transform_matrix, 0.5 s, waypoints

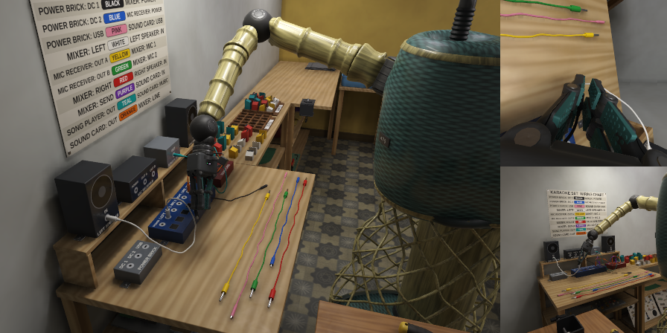R 734 -20 155, 10 62 -78, 73 48 48, 10. Base. Camera 741 909 762, -14 -87 -46, -99 15 2
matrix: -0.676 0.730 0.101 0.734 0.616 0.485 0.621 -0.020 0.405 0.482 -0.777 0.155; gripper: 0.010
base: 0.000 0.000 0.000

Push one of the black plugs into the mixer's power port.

matrix: -0.842 0.495 0.214 0.785 0.525 0.843 0.114 -0.048 -0.124 0.208 -0.970 0.159; gripper: 0.000
